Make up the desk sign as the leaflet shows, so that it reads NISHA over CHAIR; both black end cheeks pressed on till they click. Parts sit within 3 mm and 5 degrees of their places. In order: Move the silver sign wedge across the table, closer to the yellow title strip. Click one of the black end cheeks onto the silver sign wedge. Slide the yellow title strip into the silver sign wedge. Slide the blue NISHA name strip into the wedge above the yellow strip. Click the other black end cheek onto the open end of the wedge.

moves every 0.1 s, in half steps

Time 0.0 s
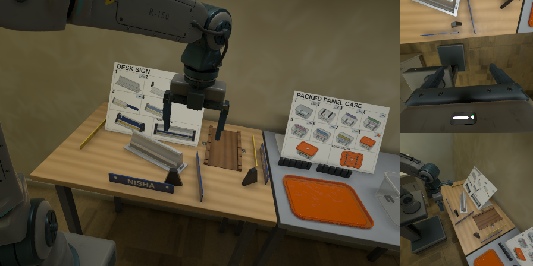C535 R504579360500600500599500488110e440511301

R500500500500500500490
R497504507500504500500
R490510515500512500500
R483520532500524500500
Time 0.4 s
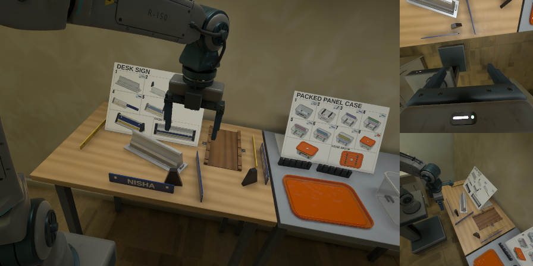C535 R503580362500600500598500482100e439510302

R473532547500536500500
R463544564500548500500
R457552575500554500500
R457556577500558500500
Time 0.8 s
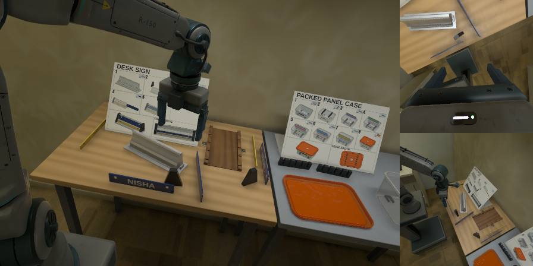C535 R495589375500600500587500450100e435510313

R456556579500560500500
R456556579500560500500
R454556578500560500500
R455556576502560501500e459524585
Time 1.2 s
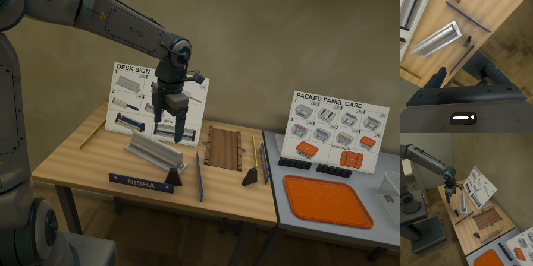C535 R486601392500600499558499418100e429513330

R457556575502558501500e458528584
R457556575501558498500
R457556577500558500500
R456556579500560500500
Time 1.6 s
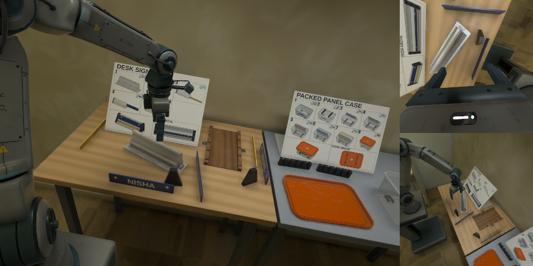C535 R477612407500600499519499402100e420520348

R456556579500560500500
R454556578500560500500
R454554578502560501500
R457552575503556499500
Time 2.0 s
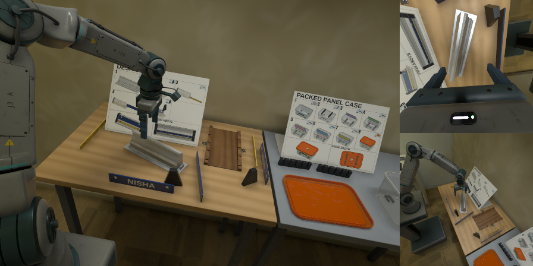C535 R468624424500600499476499403100e412531364

R461548568501550498500
R468538553500540500500
R478526536502528501500
R491512518502516501500e489520515
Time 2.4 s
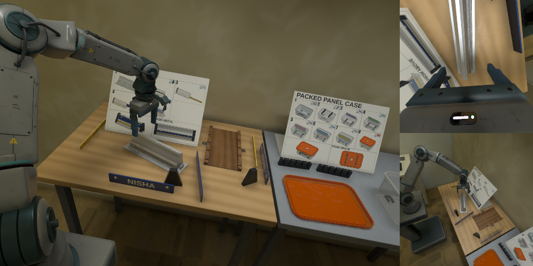C535 R463631434500600500452500412100e407540373

R497504507
hold
hold
hold
hold
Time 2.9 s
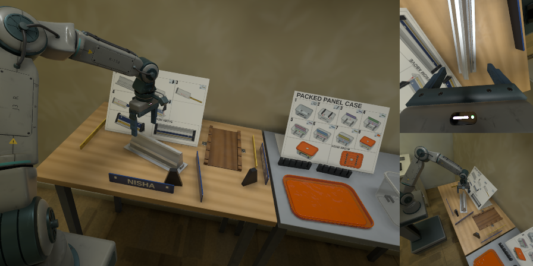C535 R462631434500600500451500413100e406541374

R504506495
R510516494500500500496
R519532489
R527546486
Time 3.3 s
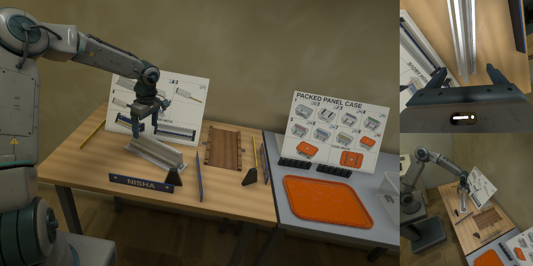C535 R464634433500600500451500413096e407542375

R535560483
R538568481
R535568482
R530560483503502499500
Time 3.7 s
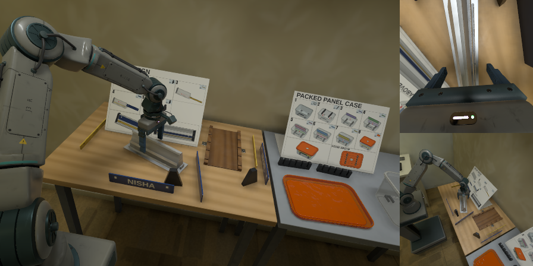C535 R471647429500600500451500413096e412546380

R521550488
R513542491
R506534496
R501526498
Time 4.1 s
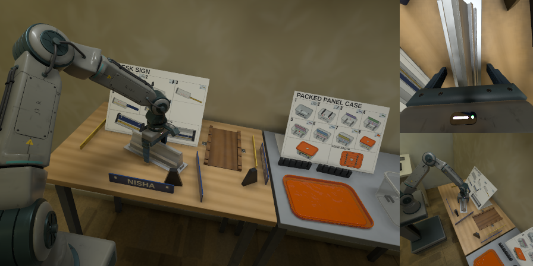C535 R475657427500600501451501413096e415550383

R500516500
R500510500
hold
hold
